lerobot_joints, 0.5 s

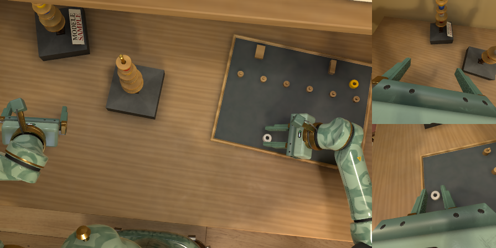R joints 82 76 -66 94 -79 88 -101, 526 -332 45, 5 71 -71, 100 -7 0, 34. L joints 149 54 -103 138 117 -117 118, 504 248 218, 64 24 -73, 8 -97 -24, 110. Torso joints 146. Base. Camera 323 -120 1154, 19 2 -98, 10 -100 0
{"right_j1.pos": 81.7, "right_j2.pos": 75.8, "right_j3.pos": -66.0, "right_j4.pos": 94.5, "right_j5.pos": -79.0, "right_j6.pos": 87.7, "right_j7.pos": -101.5, "right_grip.pos": 31, "left_j1.pos": 149.1, "left_j2.pos": 54.4, "left_j3.pos": -102.6, "left_j4.pos": 137.9, "left_j5.pos": 117.5, "left_j6.pos": -117.0, "left_j7.pos": 117.9, "left_grip.pos": 100, "t1.pos": 146.5, "forward.pos": 0.0, "left.pos": 0.0, "turn_left.pos": 0.0}

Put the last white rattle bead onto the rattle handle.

{"right_j1.pos": 79.6, "right_j2.pos": 75.5, "right_j3.pos": -66.4, "right_j4.pos": 94.1, "right_j5.pos": -78.3, "right_j6.pos": 85.4, "right_j7.pos": -102.5, "right_grip.pos": 31, "left_j1.pos": 149.1, "left_j2.pos": 54.4, "left_j3.pos": -102.6, "left_j4.pos": 138.0, "left_j5.pos": 117.5, "left_j6.pos": -117.0, "left_j7.pos": 118.0, "left_grip.pos": 100, "t1.pos": 146.5, "forward.pos": 0.0, "left.pos": 0.0, "turn_left.pos": 0.0}
